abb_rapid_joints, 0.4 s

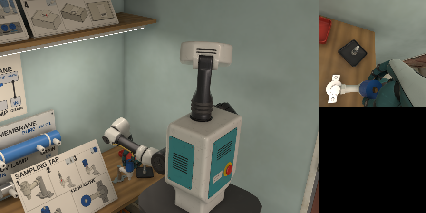R joints 37 -5 60 -22 -109 122, 527 -240 905, 15 24 -96, -52 -80 -28, 37, tips 16 21 124, 23 73 125, 6 73 125, -10 40 64, -21 39 57. Torso joints 446. Base. Camera -558 873 1902, 58 -71 -40, -77 -64 3
MoveAbsJ [37.3,-5.4,60.1,-22.0,-108.9,121.6], vmax, fine, tool0;
g_MoveTo 36.6;
Set_thumb [15.9,21.1,124.3];
Set_index [23.4,72.6,125.0];
Set_middle [6.2,72.7,125.1];
Set_ring [-10.0,39.9,63.5];
Set_little [-21.3,39.2,57.0];
Set_torso [446.4];
Set_base [0.0,0.0,0.0];

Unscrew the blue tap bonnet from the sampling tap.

MoveAbsJ [29.3,-4.9,73.2,-24.1,-94.9,67.4], vmax, fine, tool0;
g_MoveTo 21.6;
Set_thumb [15.9,37.9,120.4];
Set_index [22.6,63.7,124.0];
Set_middle [6.2,62.7,122.2];
Set_ring [-10.0,40.0,59.2];
Set_little [-20.6,40.1,54.3];
Set_base [0.1,0.1,0.0];
